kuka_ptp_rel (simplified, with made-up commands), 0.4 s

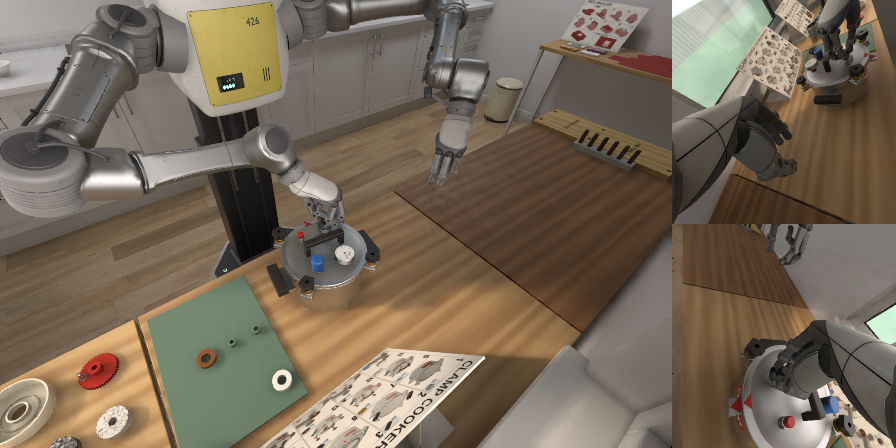R joints 67 50 -88 131 31 -58 67, 516 -25 173, 0 1 -100, 72 69 0, 9, tips 16 37 134, 26 62 135, 7 63 135, -11 46 60. L joints 72 80 -82 118 90 -35 -2, 603 271 232, 0 0 -100, -57 82 0, 32, tips 15 -27 135, 26 -74 136, 7 -75 136, -11 -43 71. Torso joints 801. Base. Camera 956 -342 703, -55 44 -71, 61 79 2

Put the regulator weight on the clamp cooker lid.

R: PTP_REL {A1 0.09, A2 0.05, A3 0.05, A4 0.09, A5 0.12, A6 -0.06, A7 0.00}
R: GRIP(12.9)
R: SET_thumb({thumb_x -0.2, thumb_y -10.1, thumb_z 2.7})
R: SET_index({index_x 0.5, index_y 6.6, index_z 2.0})
R: SET_middle({middle_x 0.0, middle_y 6.2, middle_z 2.2})
L: GRIP(31.6)
